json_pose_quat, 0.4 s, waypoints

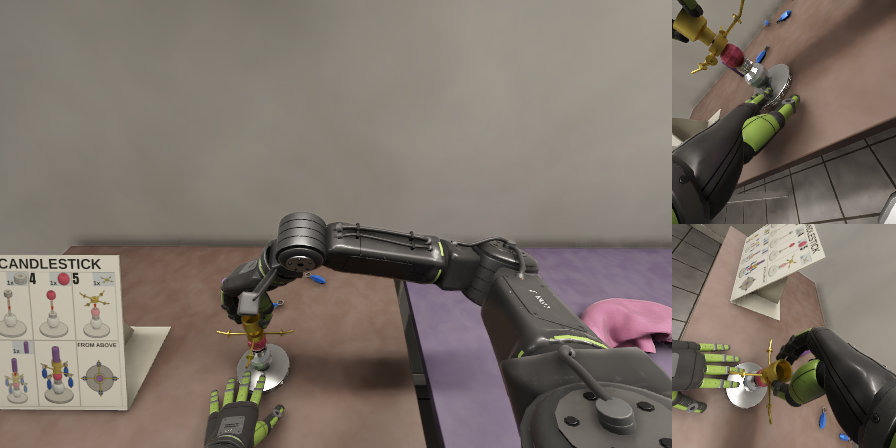R 477 -148 163, 1 0 -100, 86 51 1, 28, tips 14 26 124, 23 69 125, 6 69 125, -10 43 56, -22 41 51. L 373 -67 -13, 9 4 -100, -87 48 -6, 51, tips 69 -88 87, 34 -147 91, 5 -160 94, -23 -148 93, -49 -123 83. Base. Camera 92 -53 625, 66 -48 -58, -59 -81 0
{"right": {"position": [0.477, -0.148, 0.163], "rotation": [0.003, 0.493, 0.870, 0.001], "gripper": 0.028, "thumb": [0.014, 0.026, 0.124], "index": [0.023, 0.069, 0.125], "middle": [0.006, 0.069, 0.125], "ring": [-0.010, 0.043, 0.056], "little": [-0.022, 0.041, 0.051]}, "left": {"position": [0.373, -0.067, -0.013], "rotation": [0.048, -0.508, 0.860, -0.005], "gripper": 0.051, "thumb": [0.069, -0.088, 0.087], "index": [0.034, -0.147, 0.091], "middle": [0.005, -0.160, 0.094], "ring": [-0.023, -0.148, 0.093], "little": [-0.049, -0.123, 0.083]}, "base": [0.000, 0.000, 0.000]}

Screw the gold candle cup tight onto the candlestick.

{"right": {"position": [0.478, -0.147, 0.162], "rotation": [0.003, 0.769, 0.639, -0.002], "gripper": 0.013, "thumb": [0.016, 0.039, 0.121], "index": [0.022, 0.063, 0.123], "middle": [0.006, 0.064, 0.123]}, "left": {"position": [0.371, -0.064, -0.018], "rotation": [0.038, -0.508, 0.861, 0.018], "gripper": 0.036, "index": [0.037, -0.148, 0.088], "middle": [0.006, -0.153, 0.103], "little": [-0.049, -0.123, 0.082]}}
